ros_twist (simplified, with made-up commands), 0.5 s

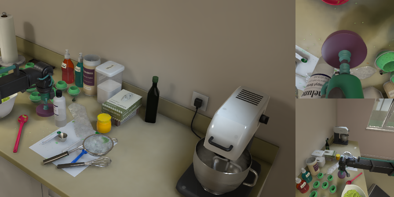R 578 490 54, 0 0 -100, -18 98 0, 0. Camera 654 -818 948, 25 81 -54, 97 -23 9

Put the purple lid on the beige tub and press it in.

twist: {linear: {x: 0.004, y: 0.004, z: 0.017}, angular: {x: 0.00, y: 0.00, z: 0.00}}
gripper: {position: 0.000}
